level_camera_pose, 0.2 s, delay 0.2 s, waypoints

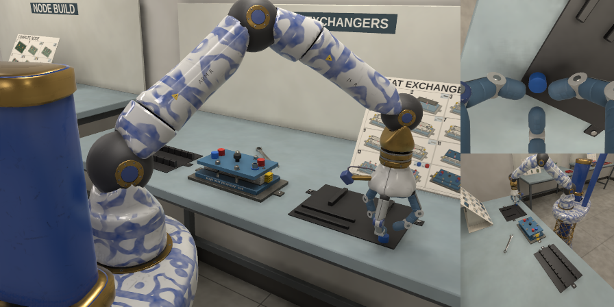R 324 464 775, 0 100 0, 60 0 80, 26, tips 0 -22 133, 18 10 132, -18 10 133. Base. Camera 496, 0 35 94, 100 1 0
R581616444500600500560500580026t500500500i500500500m500500500 B500500500

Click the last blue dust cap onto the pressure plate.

R580619444501600500560500580026t500501499m500500499
